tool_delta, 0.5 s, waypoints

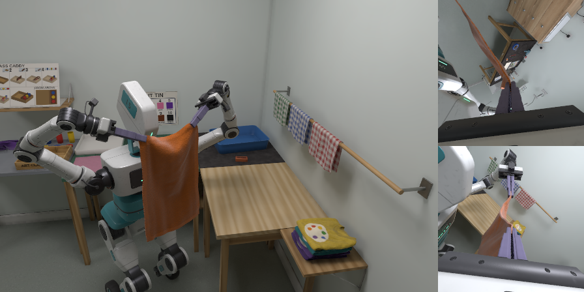R -274 475 1023, 84 42 34, 52 -47 -71, 3. L -99 475 1178, -45 41 -79, 64 -47 -61, 3. Base. Camera 1024, 1 44 90, 100 -2 0

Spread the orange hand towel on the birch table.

R500500500500500500497 L500500500500500500501 B500500683
